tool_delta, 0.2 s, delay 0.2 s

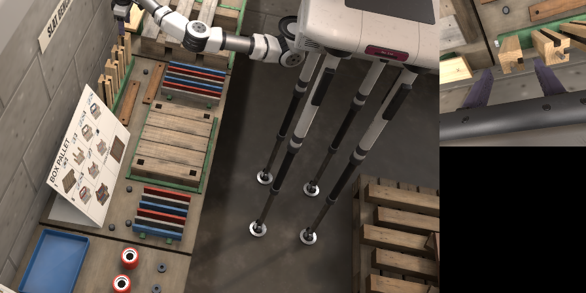R -228 1334 1515, 1 100 -1, -17 -1 -99, 64. Base. Camera 1583, 10 81 58, 99 -12 0

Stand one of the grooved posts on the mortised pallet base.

R496501501500499500500 B500500500
